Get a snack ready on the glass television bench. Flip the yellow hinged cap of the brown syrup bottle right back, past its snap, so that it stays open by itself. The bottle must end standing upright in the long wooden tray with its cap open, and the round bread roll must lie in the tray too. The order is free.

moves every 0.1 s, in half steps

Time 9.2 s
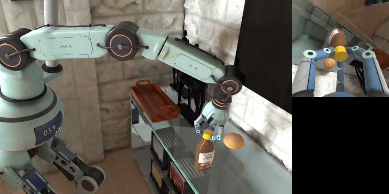C528 R559641449491597522461476589032t500475645i521512645m480511644e483554449

R499510503487500494500
R499508503481500493500
R499508503479500492500
R499508503476500489500
R499506503476500489500
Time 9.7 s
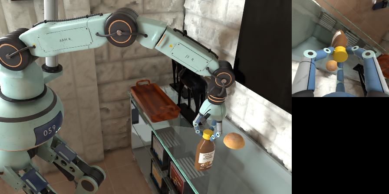C528 R559642449496600508460491591031t500474645i520512644m481510644e482544453

R501506502477500491500i478488488m521490489
R501504502477498491500t500515493i480490490m519492491
R501504502481498493500t500512495i484492493m515494494
R501502502487500494500t500509497i489495496m510496497
R499502503490502495500t500503499i496498499m504499499
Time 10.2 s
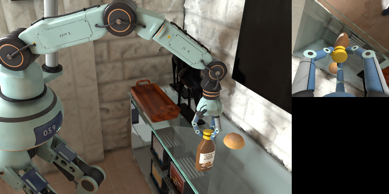C528 R558642450504599491460510591032t500473646i521511644m481510643e481537458

R497502507t500499500i500501500m499500500
R495498508t500498499i502501500m498501500
R496492509497500499500t500501499i500501500m500500499
R496486509t500499500i501501500m499501500
R496482512t500496500i504503500m496503500
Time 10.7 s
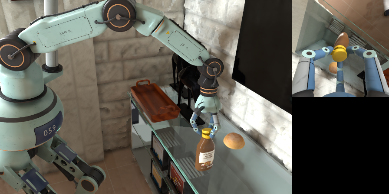C528 R558641451505599487460514591036t500471645i523512644m479511643e480534460

R492482514t500494500i506504501m493505502
R492482517t500493501i507505502m491506503
R492482521i506504502
R490486525m495503501
R488488526
